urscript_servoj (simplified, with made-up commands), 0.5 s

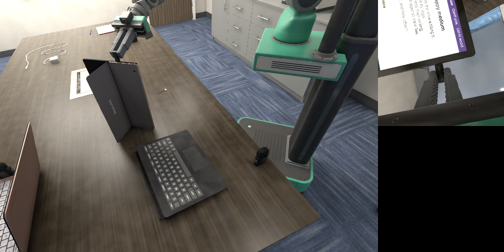R joints -21 55 10 50 -68 12 -24, 566 520 317, -9 93 -35, -99 -10 0, 14. Torso joints 535. Camera 108 988 570, 32 -64 -70, -92 -38 -7
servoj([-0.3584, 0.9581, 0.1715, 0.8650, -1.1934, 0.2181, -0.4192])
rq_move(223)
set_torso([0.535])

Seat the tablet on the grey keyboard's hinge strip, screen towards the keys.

servoj([-0.3571, 0.9609, 0.1692, 0.8609, -1.1971, 0.2157, -0.4162])
rq_move(172)
